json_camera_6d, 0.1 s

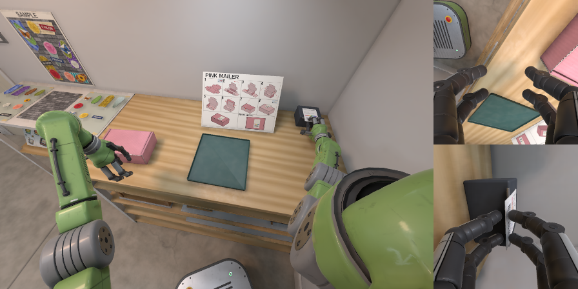R 525 -124 942, 17 -61 78, 3 -78 -62, 7, tips 18 -12 146, 18 11 147, -18 11 147, -18 -11 147. L -348 87 649, 21 53 82, -37 -73 57, 50, tips 18 33 147, 18 -33 146, -18 -33 146, -18 33 147. Base. Head -19 50. Camera 1537, 0 -64 -77
{"right": {"position": [0.525, -0.124, 0.942], "rotation": [-0.985, -0.132, 0.112, 0.035, -0.785, -0.619], "gripper": 0.007, "thumb": [0.018, -0.012, 0.146], "index": [0.018, 0.011, 0.147], "middle": [-0.018, 0.011, 0.147], "ring": [-0.018, -0.011, 0.147]}, "left": {"position": [-0.348, 0.087, 0.649], "rotation": [-0.906, 0.423, -0.038, -0.367, -0.735, 0.571], "gripper": 0.050, "thumb": [0.018, 0.033, 0.147], "index": [0.018, -0.033, 0.146], "middle": [-0.018, -0.033, 0.146], "ring": [-0.018, 0.033, 0.147]}, "base": [0.000, 0.000, 0.000], "head": [-0.329, 0.869]}

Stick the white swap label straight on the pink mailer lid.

{"right": {"position": [0.527, -0.128, 0.945], "rotation": [-0.985, -0.133, 0.114, 0.035, -0.786, -0.617], "gripper": 0.000, "thumb": [0.018, -0.007, 0.146], "index": [0.018, 0.007, 0.146], "middle": [-0.018, 0.007, 0.146], "ring": [-0.018, -0.005, 0.147]}, "left": {"position": [-0.349, 0.087, 0.649], "rotation": [-0.905, 0.424, -0.036, -0.366, -0.734, 0.571], "gripper": 0.050, "thumb": [0.018, 0.033, 0.147], "index": [0.018, -0.033, 0.146], "middle": [-0.018, -0.033, 0.146], "ring": [-0.018, 0.033, 0.147]}, "base": [0.000, 0.000, 0.000], "head": [-0.328, 0.869]}
